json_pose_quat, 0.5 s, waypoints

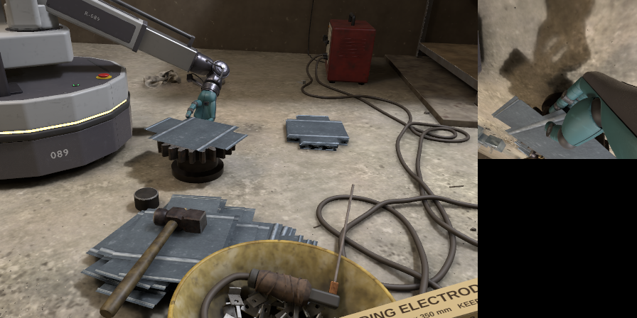R 399 -328 119, -84 -54 -1, 1 -1 -100, 12, tips 15 34 122, 21 60 122, 4 63 123, -12 60 120, -28 62 108. Camera -172 -1395 558, 53 73 -43, 81 -58 2
{"arm": {"position": [0.399, -0.328, 0.119], "rotation": [0.333, -0.342, -0.621, 0.621], "gripper": 0.012, "thumb": [0.015, 0.034, 0.122], "index": [0.021, 0.060, 0.122], "middle": [0.004, 0.063, 0.123], "ring": [-0.012, 0.060, 0.120], "little": [-0.028, 0.062, 0.108]}}

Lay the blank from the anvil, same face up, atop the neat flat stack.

{"arm": {"position": [0.398, -0.328, 0.119], "rotation": [0.332, -0.341, -0.622, 0.622], "gripper": 0.000, "thumb": [0.015, 0.043, 0.122], "index": [0.021, 0.053, 0.120], "middle": [0.004, 0.052, 0.123], "ring": [-0.012, 0.054, 0.119], "little": [-0.027, 0.054, 0.107]}}
